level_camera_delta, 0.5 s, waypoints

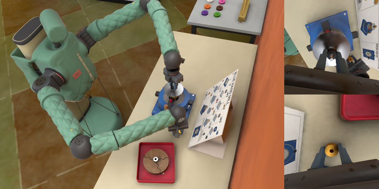R 53 1274 649, 0 100 0, -99 0 -13, 35. L 47 1078 844, 0 100 0, 60 0 -80, 24. Base. Camera 1288, -10 80 59, 99 12 0

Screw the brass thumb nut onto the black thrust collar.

R500477501500498500465 L500501501500500500520 B500500500
